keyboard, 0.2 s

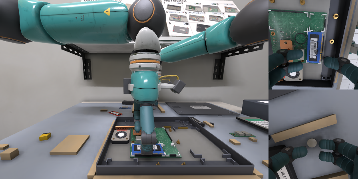R 104 148 457, -1 100 0, -26 0 -97, 18, tips 0 -18 129, 12 17 130, -12 16 130. L 20 135 183, 0 100 0, 1 0 -100, 34, tips 0 26 130, 12 -25 131, -12 -25 131. Base. Head 0 8. Camera 978, 0 14 99, 100 0 0

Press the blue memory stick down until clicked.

L> r3 z32 thumb 0 9 13 index 0 -5 12 middle 0 -5 12
